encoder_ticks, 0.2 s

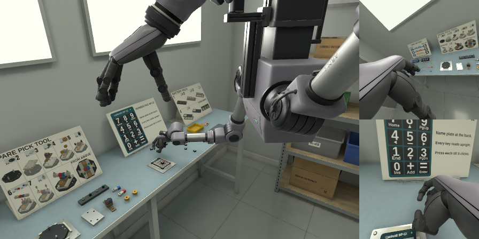R joints 1 18 87 -7 -50 82, 522 -442 43, 42 25 -87, 46 -89 -3, 10, tips 15 29 108, 22 64 110, 5 44 74, -11 40 66, -27 37 59. L joints 12 142 108 -45 52 -166, 411 317 631, 0 0 -100, -100 0 0, 96, tips 15 12 123, 26 -105 124, 5 -106 125, -16 -106 122, -40 -102 103. Torso joints 609. Base. Camera 306 742 759, 5 -92 -39, -100 -4 -3
2056,2256,3034,1968,1480,2980,10,15,29,108,22,64,110,5,44,74,-11,40,66,-27,37,59,2189,3664,3281,1530,2635,163,96,15,12,123,26,-105,124,5,-106,125,-16,-106,122,-40,-102,103,609,0,0,2048

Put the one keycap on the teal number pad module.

2125,2286,2916,1968,1498,3063,10,14,29,109,22,64,110,5,44,74,-12,40,65,-27,38,58,2189,3664,3281,1530,2635,163,96,15,12,123,26,-105,124,5,-106,125,-16,-106,122,-40,-102,103,609,0,0,2048
